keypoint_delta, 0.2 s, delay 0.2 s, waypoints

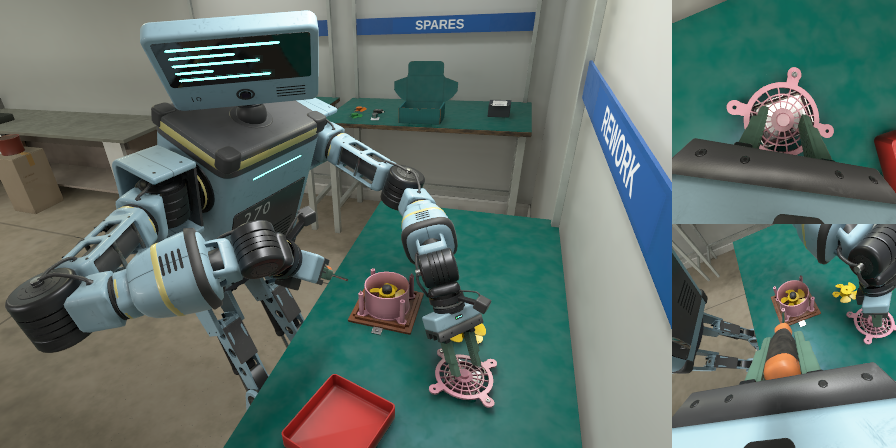R -65 494 702, 37 67 64, 86 0 -51, 30. L 221 704 643, 22 88 -43, -89 0 -46, 43. Base. Camera 751, -3 49 87, 100 6 0

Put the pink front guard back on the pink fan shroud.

R500499500526501485474501516 L499512498502499499502499500 B500500500
